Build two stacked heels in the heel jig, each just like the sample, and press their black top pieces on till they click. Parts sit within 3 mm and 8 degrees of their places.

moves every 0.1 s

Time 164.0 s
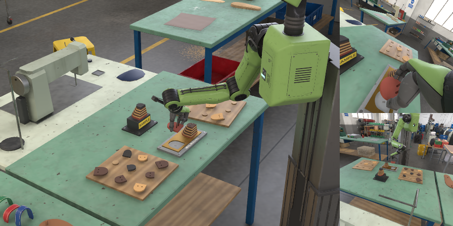C530 R503796736493600506558499582055t515507624i524576625m506579625r490543556e567741722

R496538503494513482500
R502536495493510485500
R504531492494506489500t500517499m500493498
R503520495496503495500
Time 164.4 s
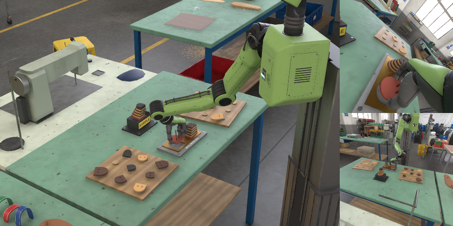C530 R504810734513599496567494574055t515507624i524576625m507579625r490543556e551741711

R501509499
R501503501
hold
hold
hold
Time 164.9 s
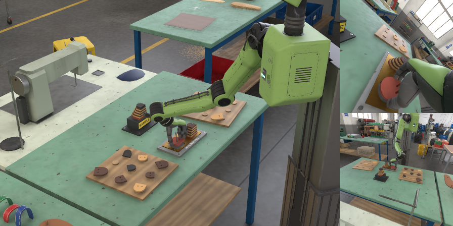C530 R504812734513599496567494574055t515507624i524576625m507579625r490543556e550741710

hold
hold
hold
R501499501
hold
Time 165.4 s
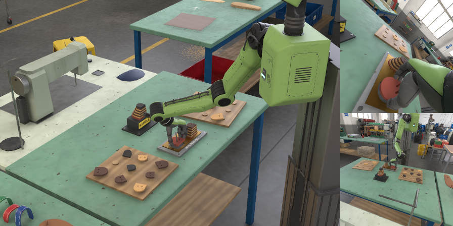C530 R505812734513599496567494574055t515507624i524576625m507579625r490543556e550741710

hold
hold
R501503498
R502505497500499502500
R502506498
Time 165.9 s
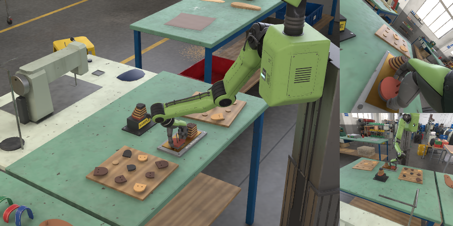C530 R505813734512599496567495574055t515507624i524576625m507579625r490543556e551742710

R501505499
R499503500
R498501501500500500500
R498500502t499516499
